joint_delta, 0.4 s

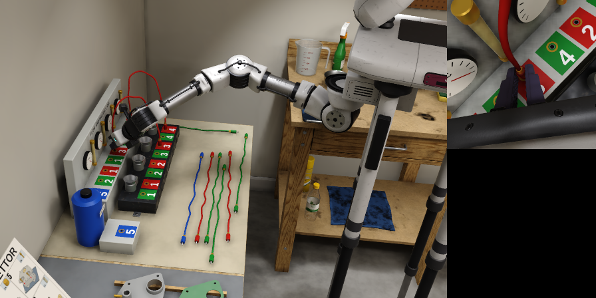R joints 9 102 -115 70 65 -66 93, 965 188 115, 64 -23 -73, -35 -94 -1, 12. Torso joints 660. Base. Camera 166 1473 1087, 25 -80 -55, -94 -33 5

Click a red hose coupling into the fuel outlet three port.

R483473478465502521495488 B500500500
